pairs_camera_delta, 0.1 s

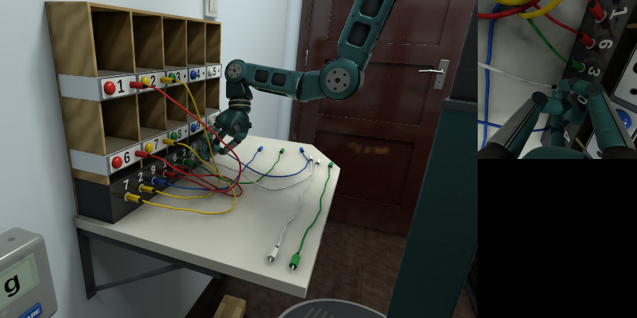R -87 -3 879, -61 77 20, -72 -64 28, 20, tips 0 30 106, 10 6 151, -11 6 151. Base. Camera 353, 4 -94 -35

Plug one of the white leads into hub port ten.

position x=-7 y=+0 z=+3 rotation rx=+0.0 ry=+0.4 rz=+0.1 grip=-1 thumb thumb_x=+0 thumb_y=+0 thumb_z=+0 index index_x=-20 index_y=-11 index_z=-14 middle middle_x=+20 middle_y=-12 middle_z=-14
